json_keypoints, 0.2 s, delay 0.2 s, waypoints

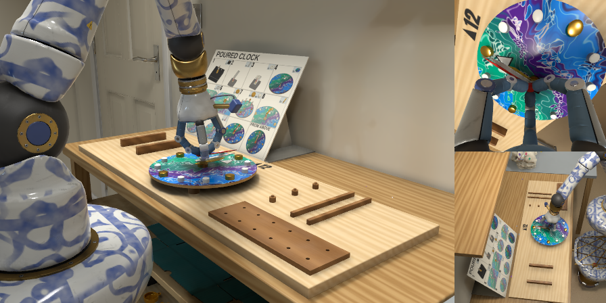R 468 213 69, 16 2 -99, -99 -3 -16, 9, tips 0 -12 131, 12 6 131, -10 6 131. Base. Camera -56 -595 355, 57 78 -28, 81 -59 -1
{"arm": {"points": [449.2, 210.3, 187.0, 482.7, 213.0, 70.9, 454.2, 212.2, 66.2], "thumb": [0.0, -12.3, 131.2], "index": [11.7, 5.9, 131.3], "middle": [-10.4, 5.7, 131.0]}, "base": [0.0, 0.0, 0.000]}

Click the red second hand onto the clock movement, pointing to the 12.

{"arm": {"points": [446.0, 209.1, 185.7, 475.0, 211.8, 68.9, 455.3, 211.2, 65.7], "thumb": [0.0, -5.7, 127.0], "index": [-1.3, -1.1, 121.5], "middle": [2.5, 1.6, 121.2]}, "base": [0.1, -0.4, 0.000]}
